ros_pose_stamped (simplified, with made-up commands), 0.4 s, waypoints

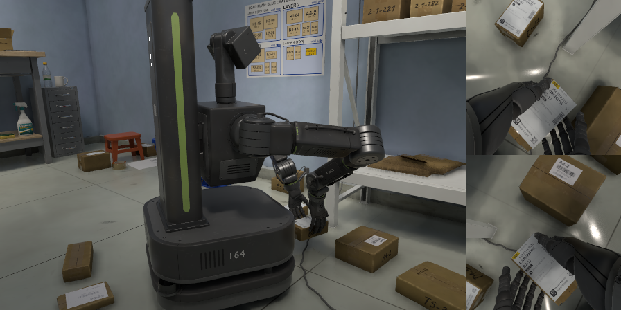R 411 82 133, -6 82 -56, 29 -53 -80, 23, tips 58 74 73, 26 106 94, 5 114 99, -17 107 95, -38 90 83. L 411 86 132, 32 -76 -56, -2 -60 80, 23, tips 57 -74 73, 26 -105 95, 5 -113 100, -17 -106 95, -38 -89 83. Base. Camera -271 -1035 673, 30 93 -22, 95 -32 -3
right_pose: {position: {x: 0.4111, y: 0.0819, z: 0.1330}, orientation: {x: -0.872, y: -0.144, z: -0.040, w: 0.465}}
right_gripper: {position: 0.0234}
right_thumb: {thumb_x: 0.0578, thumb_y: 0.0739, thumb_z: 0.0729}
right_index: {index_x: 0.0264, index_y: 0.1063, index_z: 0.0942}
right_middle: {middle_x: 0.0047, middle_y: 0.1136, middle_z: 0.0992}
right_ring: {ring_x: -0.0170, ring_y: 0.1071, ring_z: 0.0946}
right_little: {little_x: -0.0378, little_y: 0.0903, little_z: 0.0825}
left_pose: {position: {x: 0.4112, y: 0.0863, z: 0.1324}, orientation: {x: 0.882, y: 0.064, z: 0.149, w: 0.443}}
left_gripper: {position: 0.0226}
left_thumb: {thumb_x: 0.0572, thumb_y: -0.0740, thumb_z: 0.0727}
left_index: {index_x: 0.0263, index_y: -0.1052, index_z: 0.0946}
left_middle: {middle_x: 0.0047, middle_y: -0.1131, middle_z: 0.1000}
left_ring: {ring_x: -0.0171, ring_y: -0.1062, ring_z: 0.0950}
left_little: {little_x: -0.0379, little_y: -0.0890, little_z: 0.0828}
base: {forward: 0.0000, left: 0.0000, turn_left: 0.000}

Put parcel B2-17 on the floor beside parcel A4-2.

right_pose: {position: {x: 0.4105, y: 0.0855, z: 0.1283}, orientation: {x: -0.869, y: -0.142, z: -0.041, w: 0.473}}
right_gripper: {position: 0.0184}
right_thumb: {thumb_x: 0.0580, thumb_y: 0.0741, thumb_z: 0.0730}
right_index: {index_x: 0.0256, index_y: 0.1030, index_z: 0.0955}
right_middle: {middle_x: 0.0047, middle_y: 0.1076, middle_z: 0.1032}
right_ring: {ring_x: -0.0161, ring_y: 0.0995, ring_z: 0.0993}
right_little: {little_x: -0.0368, little_y: 0.0869, little_z: 0.0836}
left_pose: {position: {x: 0.4119, y: 0.0822, z: 0.1279}, orientation: {x: 0.878, y: 0.066, z: 0.150, w: 0.450}}
left_gripper: {position: 0.0076}
left_thumb: {thumb_x: 0.0567, thumb_y: -0.0743, thumb_z: 0.0726}
left_index: {index_x: 0.0258, index_y: -0.1020, index_z: 0.0967}
left_middle: {middle_x: 0.0046, middle_y: -0.1071, middle_z: 0.1035}
left_ring: {ring_x: -0.0163, ring_y: -0.0995, ring_z: 0.0988}
left_little: {little_x: -0.0370, little_y: -0.0874, little_z: 0.0840}
base: {forward: -0.0001, left: -0.0001, turn_left: -0.001}
